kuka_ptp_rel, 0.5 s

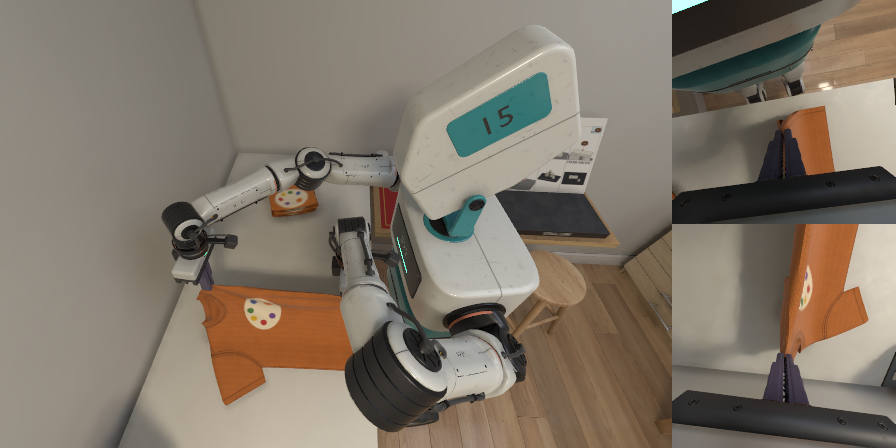R joints 107 -5 -113 33 -66 87 -134, 631 -41 954, 12 -2 -99, 18 98 0, 3. L joints 135 15 -108 123 132 -66 81, 256 25 954, -7 1 -100, 17 99 0, 5. Torso joints 288. Base. Camera 344 383 1675, -7 -64 -77, -100 9 1

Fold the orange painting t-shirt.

R: PTP_REL {A1 0.02, A2 0.02, A3 0.01, A4 0.07, A5 -0.01, A6 -0.01, A7 0.05}
R: GRIP(0.6)
L: GRIP(6.8)
